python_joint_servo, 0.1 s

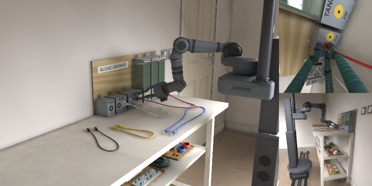R joints 41 -71 76 111 55 -88 -120, 708 39 930, 93 -1 -37, -20 -86 -47, 29. Torso joints 864. Base. Camera -341 1592 1414, 55 -80 -24, -83 -56 -1
arm.servo_j([0.719, -1.236, 1.329, 1.938, 0.957, -1.544, -2.094])
arm.gripper.move(0.029)
torso.move(0.864)
base.move(0.000, 0.000, 0.000)

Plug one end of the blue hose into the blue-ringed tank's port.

arm.servo_j([0.763, -1.310, 1.270, 2.044, 0.960, -1.597, -2.052])
